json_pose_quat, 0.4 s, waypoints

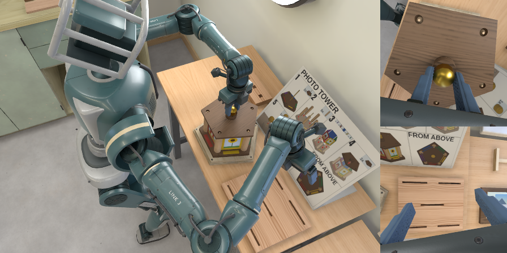R 444 -411 268, 34 -15 -93, 24 -94 24, 96. L 402 -106 196, 0 0 -100, 96 26 0, 32. Base. Camera 24 -649 1052, 20 52 -83, 93 -38 -1
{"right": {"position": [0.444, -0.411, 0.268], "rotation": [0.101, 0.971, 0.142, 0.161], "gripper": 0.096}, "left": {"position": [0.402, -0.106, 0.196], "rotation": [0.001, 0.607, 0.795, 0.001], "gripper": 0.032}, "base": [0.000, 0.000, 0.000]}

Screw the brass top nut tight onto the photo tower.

{"right": {"position": [0.444, -0.410, 0.268]}, "left": {"position": [0.401, -0.104, 0.193], "rotation": [-0.003, 0.607, 0.795, 0.000], "gripper": 0.047}}
